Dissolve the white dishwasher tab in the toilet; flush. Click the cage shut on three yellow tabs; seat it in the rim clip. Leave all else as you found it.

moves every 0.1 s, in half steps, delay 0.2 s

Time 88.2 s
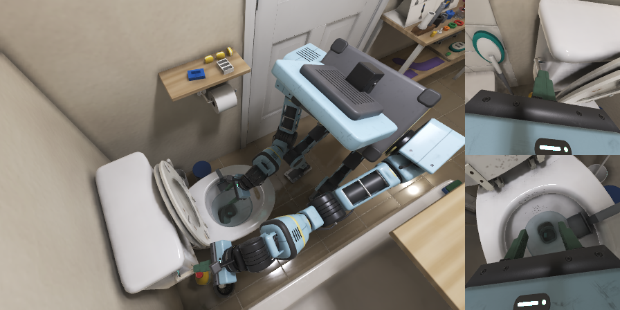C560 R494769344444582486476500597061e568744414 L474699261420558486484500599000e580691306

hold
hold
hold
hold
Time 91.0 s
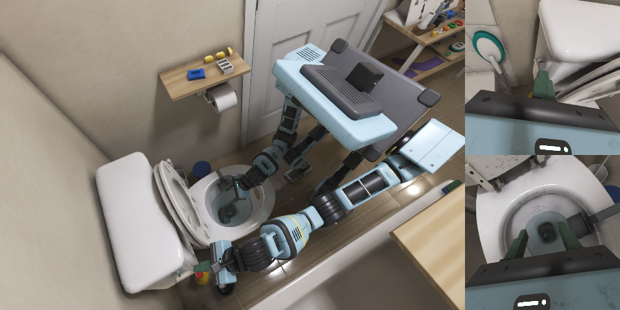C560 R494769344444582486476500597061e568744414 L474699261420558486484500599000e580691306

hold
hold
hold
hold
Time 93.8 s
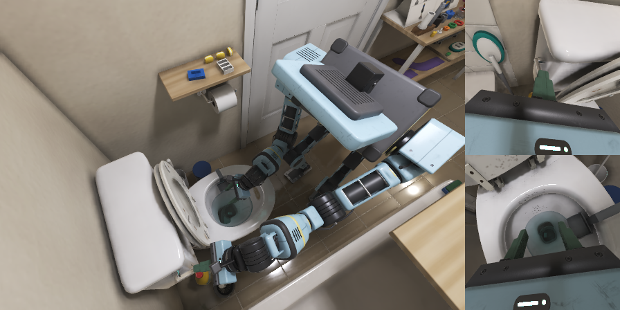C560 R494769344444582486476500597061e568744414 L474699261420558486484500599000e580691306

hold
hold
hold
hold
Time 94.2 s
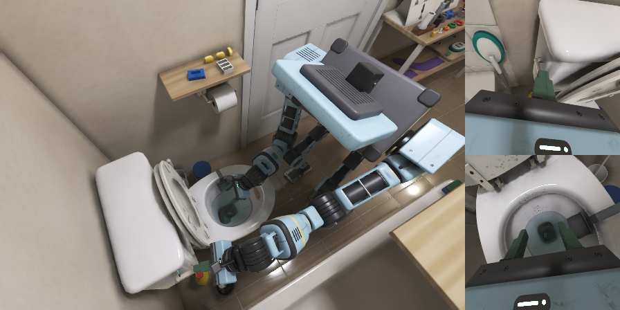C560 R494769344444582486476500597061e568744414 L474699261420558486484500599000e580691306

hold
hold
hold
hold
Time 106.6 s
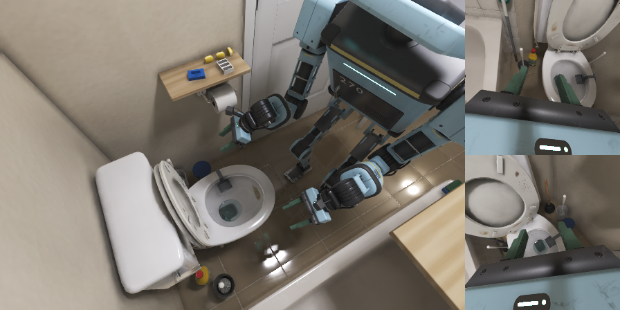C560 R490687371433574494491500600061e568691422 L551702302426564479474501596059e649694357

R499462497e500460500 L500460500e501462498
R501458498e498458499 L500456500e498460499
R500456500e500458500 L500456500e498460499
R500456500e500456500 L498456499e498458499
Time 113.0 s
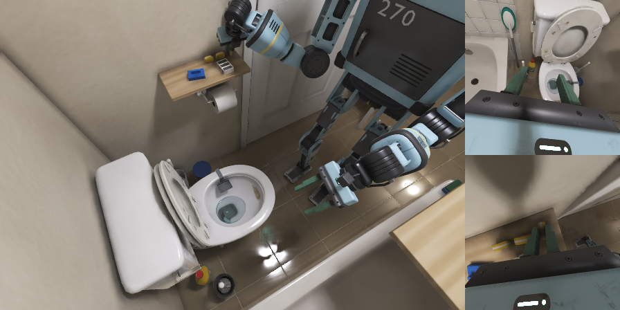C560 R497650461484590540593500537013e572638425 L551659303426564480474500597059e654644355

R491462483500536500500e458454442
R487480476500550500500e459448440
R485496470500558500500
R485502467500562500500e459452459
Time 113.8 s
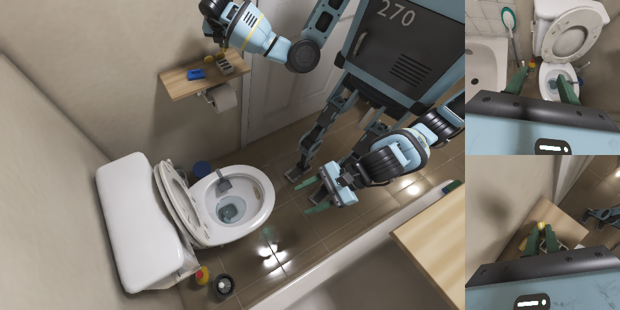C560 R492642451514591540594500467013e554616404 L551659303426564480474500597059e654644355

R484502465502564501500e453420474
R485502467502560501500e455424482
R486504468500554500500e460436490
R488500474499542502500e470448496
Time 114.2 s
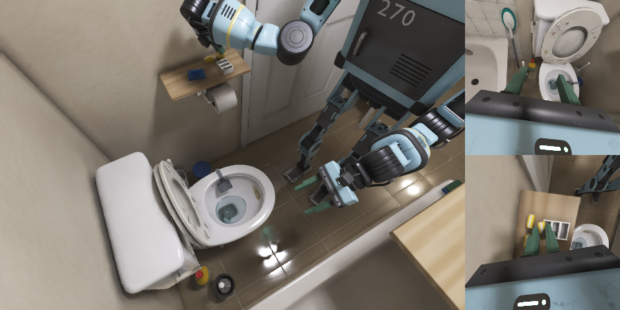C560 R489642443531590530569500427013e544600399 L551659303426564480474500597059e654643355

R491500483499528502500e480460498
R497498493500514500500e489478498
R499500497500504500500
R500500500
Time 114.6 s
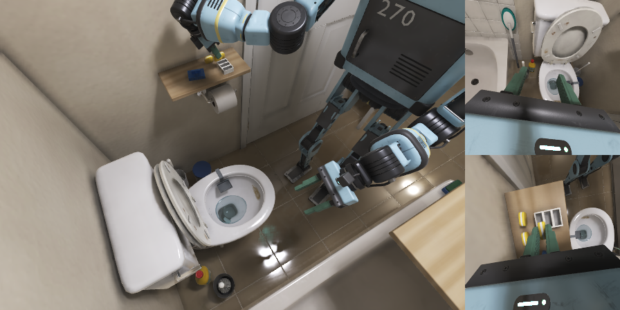C560 R487642439537591521550500414013e538591398 L551659303426564480474500597059e654644355

hold
R503502502
R512508514e505496496
R521512524e505490491
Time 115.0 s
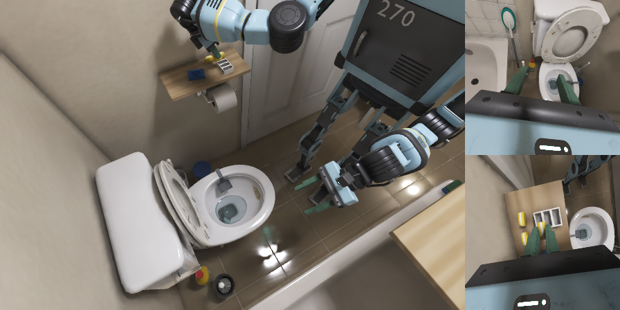C560 R487642439536591521550500414013e539591398 L551659303426564480474500597059e654644355

R520518521e506498494
R514524515
R507526509
R501524503
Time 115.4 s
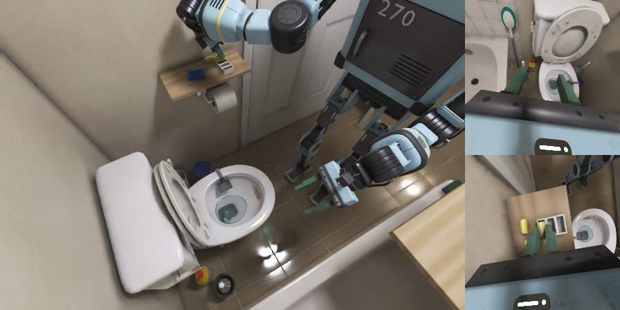C560 R491647444536591521551500414013e540591397 L551659303426564480474500597059e654644355

R500518500
R500510500500502500511
hold
R500502500500500500500
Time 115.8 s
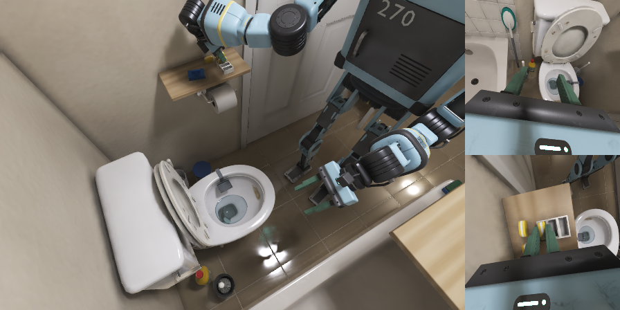C560 R491650444537591521550500413023e540593398 L551659303426564480474500597059e654644355

hold
hold
hold
hold
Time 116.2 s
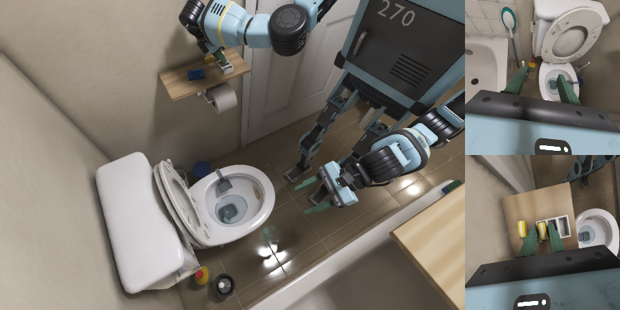C560 R491651444537591521550500413024e540593398 L551659303426564480474500597059e654644355

hold
hold
hold
hold
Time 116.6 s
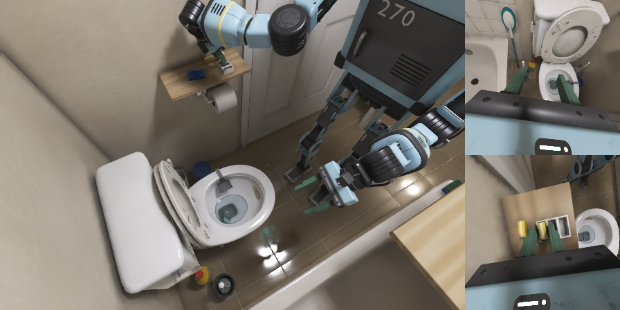C560 R491651444537591521550500413024e540593398 L551659303426564480474500597059e654644355

hold
hold
hold
hold
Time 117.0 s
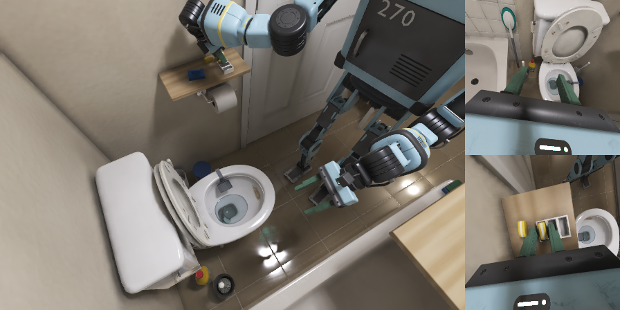C560 R491650444537591521550500413024e540593398 L551659303426564480474500597059e654644355

hold
R498476499500496500516
R494454499500490500500
R480460498503478499500
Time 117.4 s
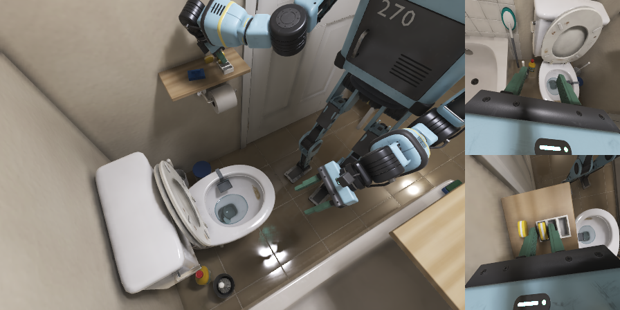C560 R490647444536591522552500415037e540593397 L551659303426564480474500597059e654644355

R468482499504462498500
R459494499505450496500
R453496497505444496500
R449498495505442499500
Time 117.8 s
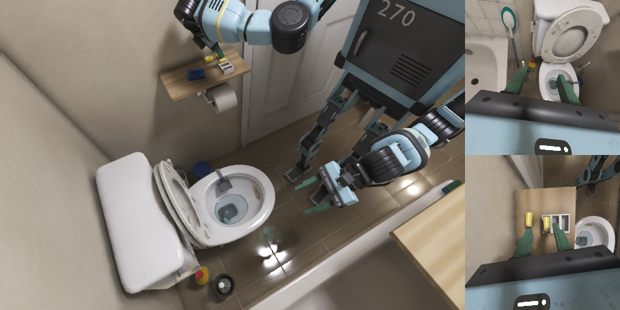C560 R485643443531590532571501430040e540591397 L551659303426564480474500597059e654644355

R451498496505444499500
R449498495504442498500
R449498495504444498500
R454496495505448499500
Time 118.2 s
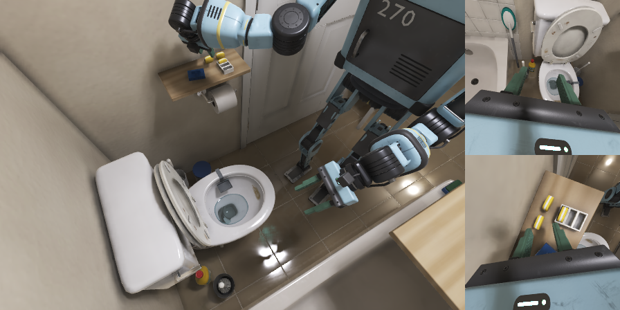C560 R474642442515588546594501467040e540593397 L551659303426564480474500597059e654644355

R459498494504454498500
R471498494503466499500
R480498498503476499500
R489500498
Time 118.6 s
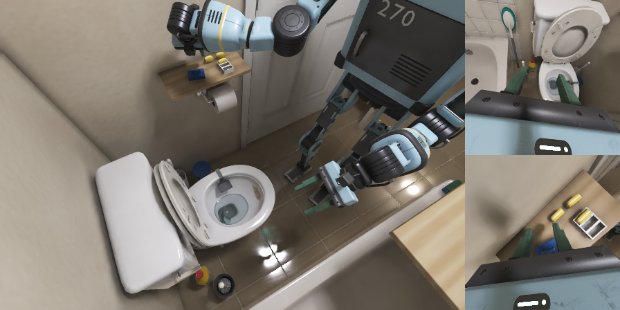C560 R464642441499586551600500502040e541594397 L551659303426564480474500597059e654644355

hold
hold
hold
Re502510504
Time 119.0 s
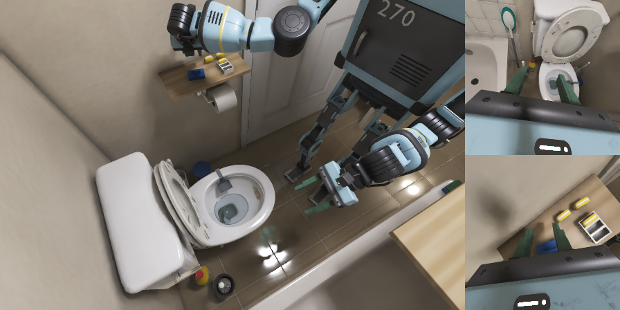C560 R463642441497586551600500506040e541594397 L551659303426564480474500597059e654644355

Re503528514
Re504542524
Re501546529
R498500499e502544532
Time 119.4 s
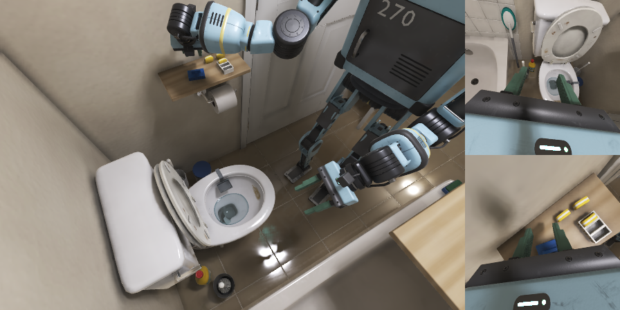C560 R464642441497586552600500505040e542599400 L551659303426564480474500597059e654643355

Re500542535
R498498499499498502500e499540537
Re498538538
Re494534541
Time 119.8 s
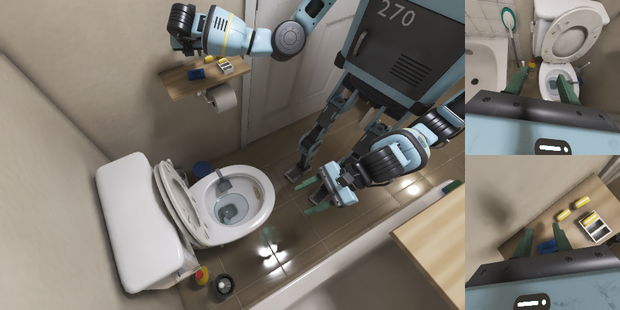C560 R463642441496586551600500506040e542608407 L551659303426564480474500597059e654643355

Re492530544
Re490528548
R500502500e490524548
Re491518539
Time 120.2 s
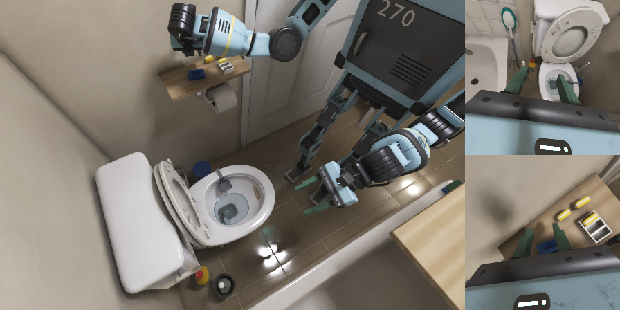C560 R464642441497586552600500506040e540615417 L551659303426564480474500597059e654643355

hold
R500500500
hold
hold
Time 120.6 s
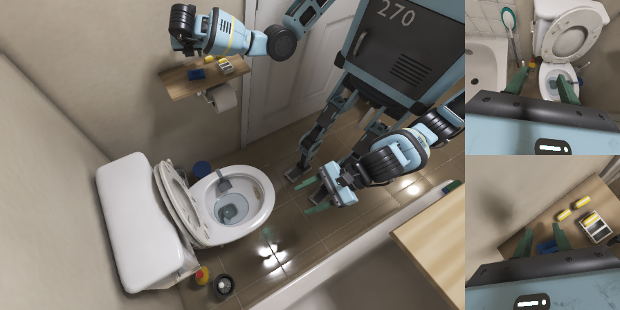C560 R464642441497586552600500506040e539618422 L551659303426564480474500597059e654643355

hold
R512500500503492499500
R523502500506482501500e541526483
R537504501510470503500e565536469
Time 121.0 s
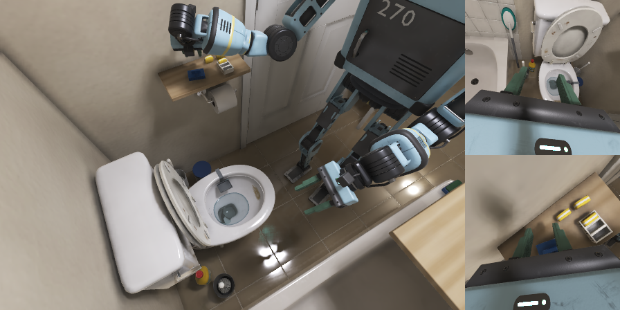C560 R465642441494585552599500510040e540619422 L551659303426564480474500597059e654643355

R545504503514464504500e582540468
R546504505514464504500e581542486
R543504502512468503500
R532502501511474502500
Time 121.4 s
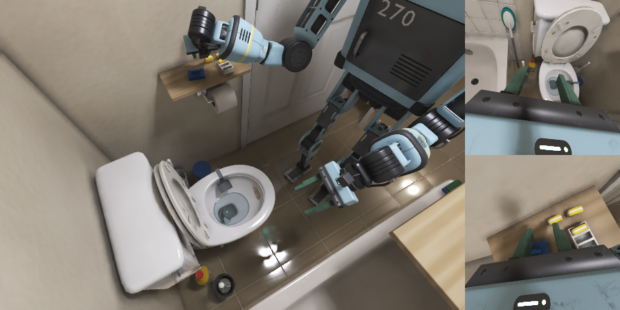C560 R474643442478580556594501535040e556627416 L551659302426564480474500597059e654643355

R522502502508482502500
R512502500504492500500
hold
R500500500500500500500
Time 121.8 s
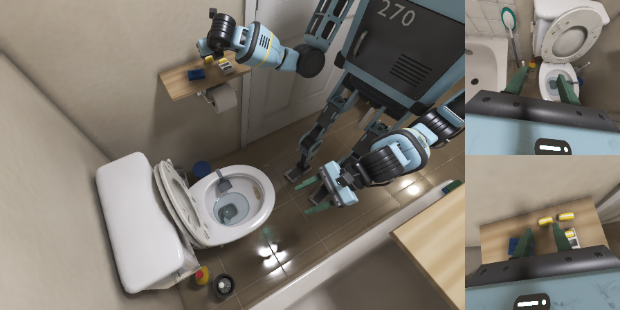C560 R479643442470577557589500546040e566632418 L551659303426564480474500597059e654643355

hold
R500500500
R498500503
R491510518
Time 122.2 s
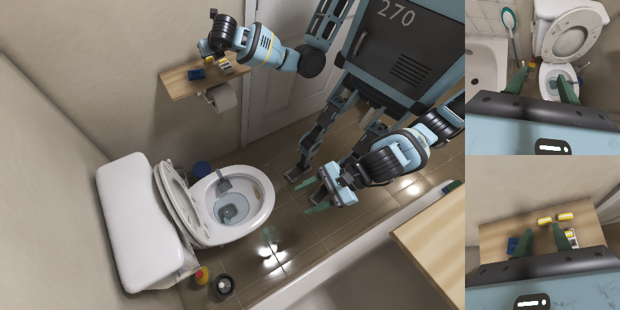C560 R479643442470577557589500546040e566632418 L551659303426564480474500597059e654643355

R487520534
R485522540500498500500
R486518536
R492512521
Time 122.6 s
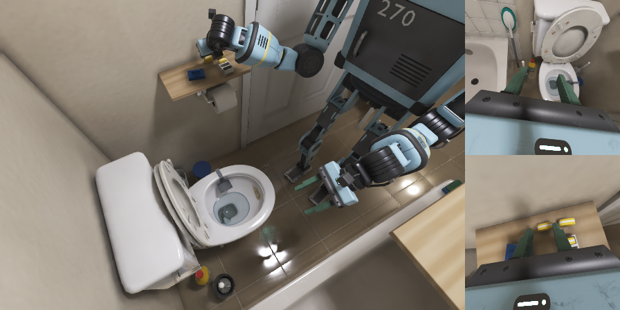C560 R476647449470577557589500546040e565634421 L551659303426564480474500597059e654643355

R499504506
hold
hold
R500512500
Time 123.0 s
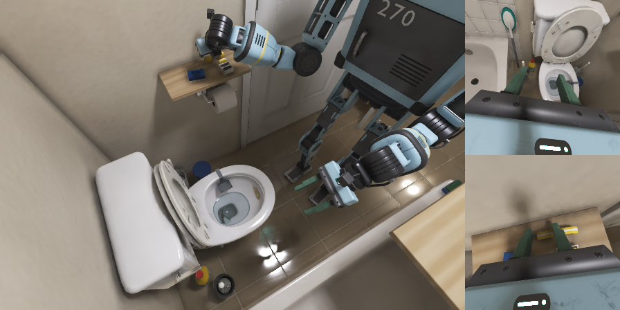C560 R475648450470577557589500546040e564634423 L551659303426564480474500597059e654643355

R500522500500498500500
R501526498
R501524498
R500516500
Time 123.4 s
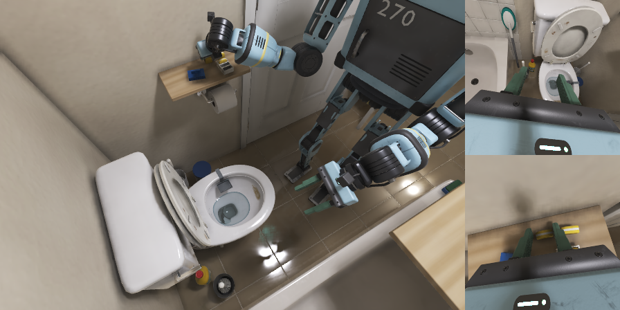C560 R475652450470577556588500547040e565635423 L551659303426564480474500597059e654643355

hold
hold
R500500500500500500491
hold
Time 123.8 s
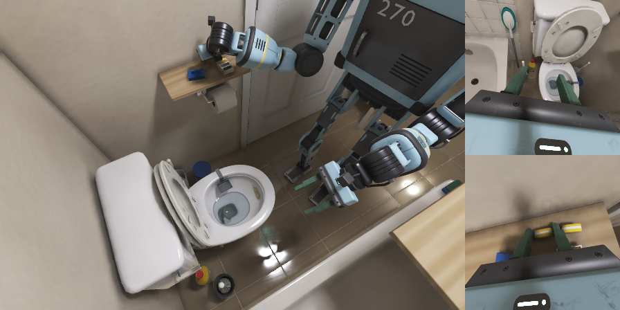C560 R475654450469577556588500547040e566635423 L551659303426564480474500597059e654643355

hold
hold
R500500500500500500495
hold
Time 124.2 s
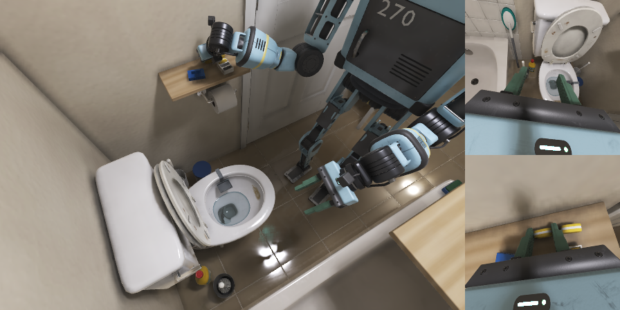C560 R475654450469577556588500547035e566635423 L551659303426564480474500597059e654643355

hold
Re496506514
Re493510531
Re492510537
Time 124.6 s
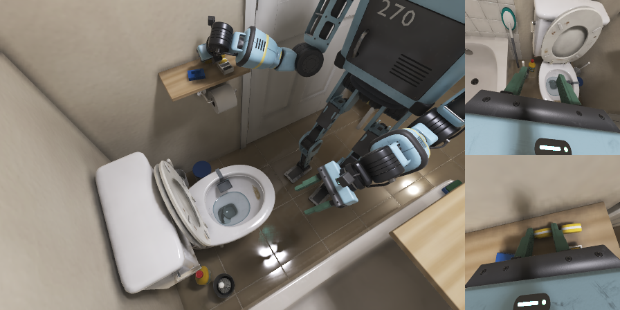C560 R475654450470577557588500547035e566636424 L551659303426564480474500597059e654644355

R500490500
R500464500
R509444493
R531450476
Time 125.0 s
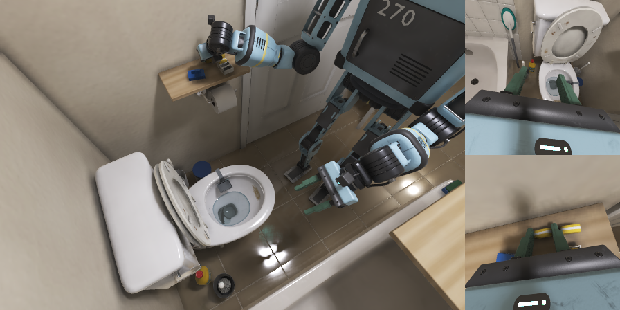C560 R475650450469577556588500547035e564636429 L551659303426564480474500597059e654643355

R554468458500498500500
R568488445500496500500e555510479
R571500445501496498500e554516500
R560506454501496498500e540518515
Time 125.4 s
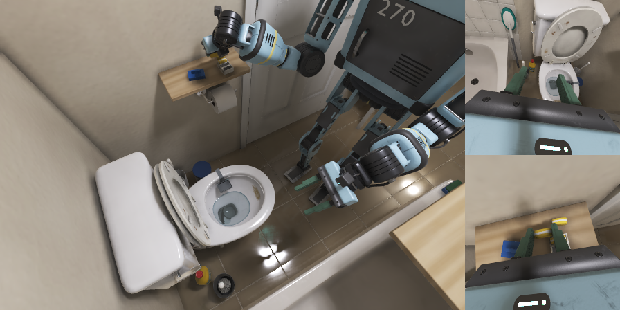C560 R485643442468577556587501549035e571637424 L551659303426564480474500597059e654643355

R540504468e525512517
R521504485e510506511
hold
hold
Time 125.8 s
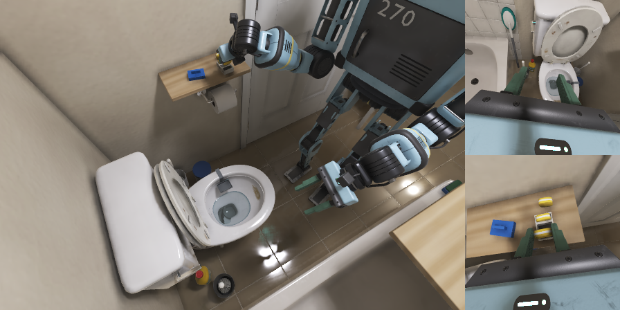C560 R495644435467577555586500551035e577639426 L551658303426564480474500597059e654643355

hold
R497512505498502499500
R497526510497502498500
R498530508497502498500
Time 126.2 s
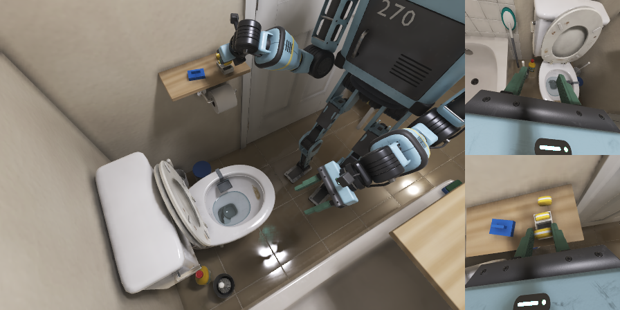C560 R495645435468577555587500550035e577639426 L551659303426564480474500597059e654643355

R499528502e504508516
R500520500e500508519
R500510500500500500511
hold
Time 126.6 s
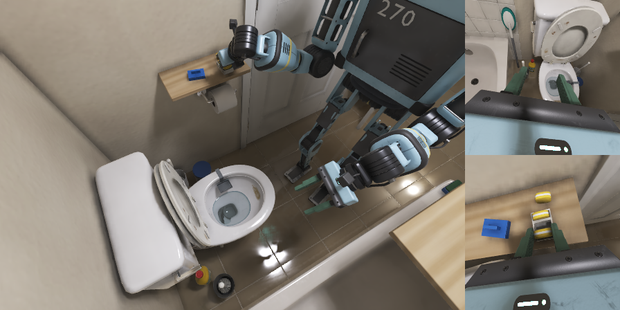C560 R494651436470578555587500549035e578641429 L551659303426564480474500597059e654644355

hold
hold
hold
hold
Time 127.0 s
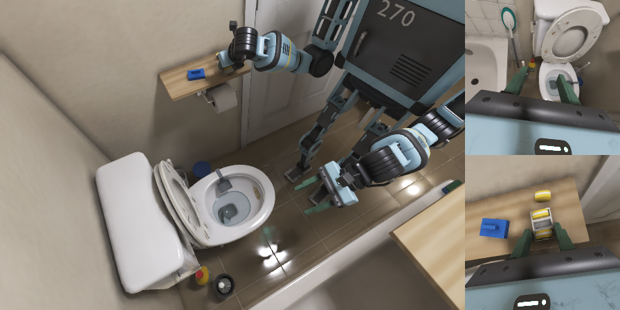C560 R494651436469578554587500549046e578641429 L551659303426564480474500597059e654644355

R500478500
R499458506500502500510e489490484
R489462531500508500500e483488482
R482480552500512500500e481490481
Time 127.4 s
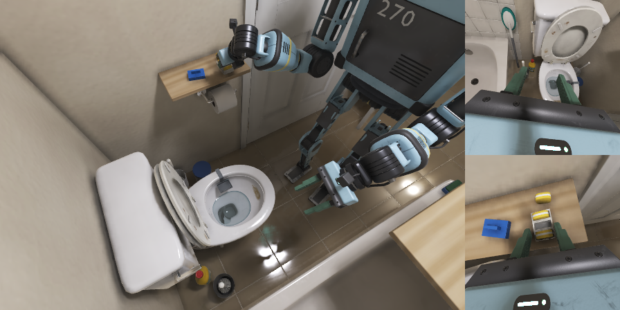C560 R494645437470578554588500548053e576640428 L551658303426564480474500597059e654644355

R482494557502514501500e481494493
R486498543502512501500
R490496524
hold
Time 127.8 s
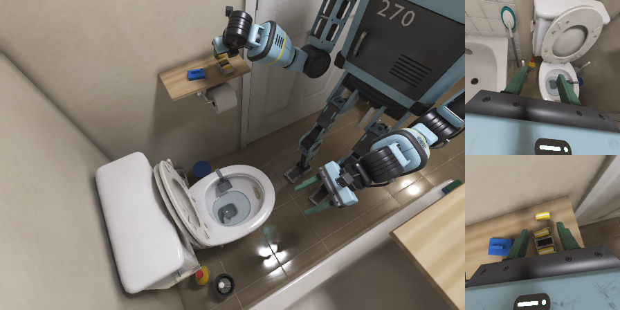C560 R491643447474578557591500540056e572638426 L551658303426564480474500597059e654643355

hold
hold
R494516513500504500500
R490532524500506500500
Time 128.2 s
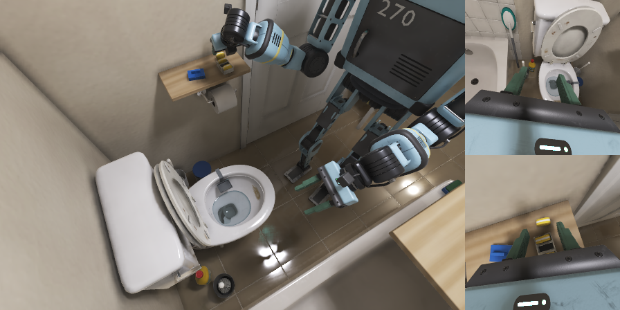C560 R490644448475578558592500540056e572638426 L551659303426564480474500597059e654643355

R488538528
R488534523500502500500
R492528521
R494524517
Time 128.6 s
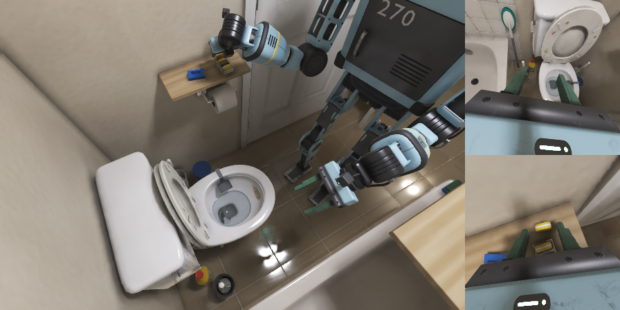C560 R488651454477578558593500537056e572639429 L551659303426564480474500597059e654643355

R496514511
hold
hold
R500500500500500500476
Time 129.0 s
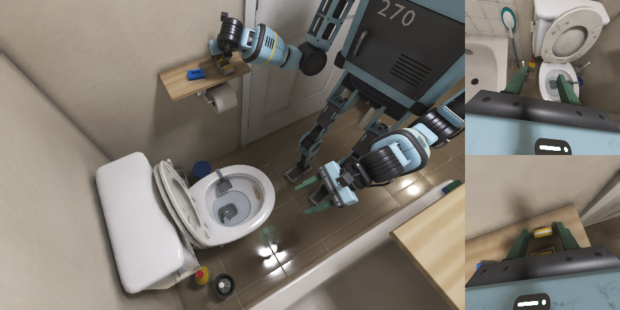C560 R487654456477578558593500537056e572640431 L551659303426564480474500597059e654643355

hold
R500502500
hold
R500502500500500500495
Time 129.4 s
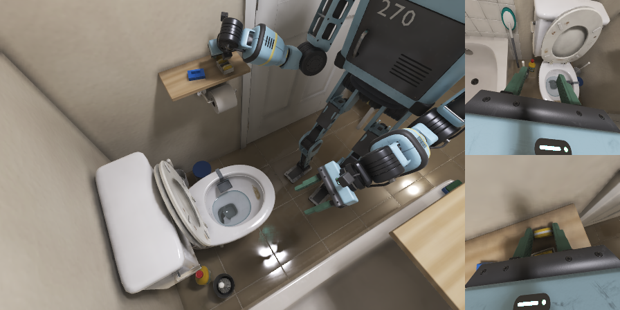C560 R487654456477578558593500537035e572640431 L551659303426564480474500597059e654643355

hold
hold
R500470500
R503442495e485486470
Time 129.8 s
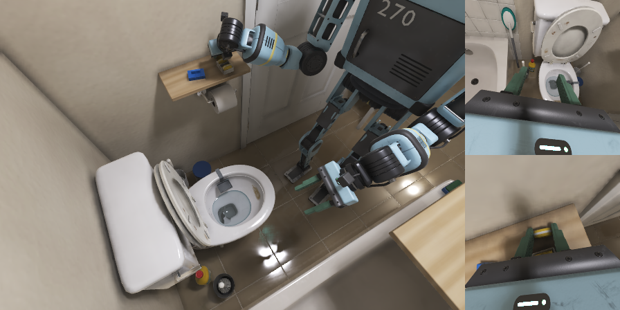C560 R487654456477578558593500537035e572640431 L551659303426564480474500597059e654643355

R511444469500496500500e500484458
R525464438500490500500e522492464
R534482416500486500500e530504492
R540498407500484500500e528514515
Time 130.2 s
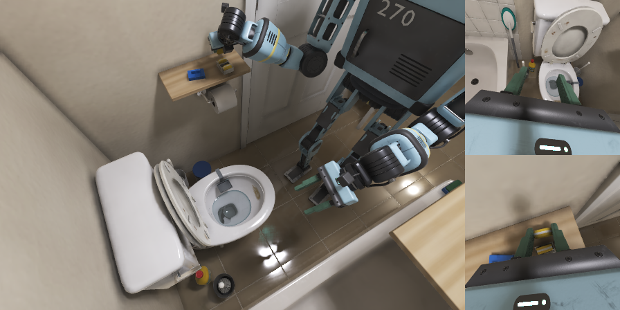C560 R490644449474578557592500540035e572637424 L551659303426564480474500597059e654643355

R534506420500486500500e522512518
R527508439500490500500e509510517
R513502466e500504512
Re497500505
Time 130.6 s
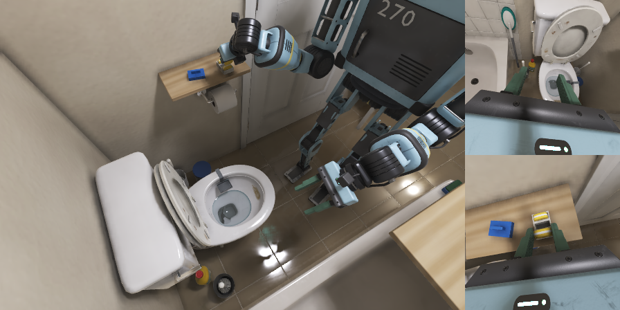C560 R497644431468577555587501550035e577640427 L551659303426564480474500597059e654644355

R500500500498500499500
R500502500
hold
hold
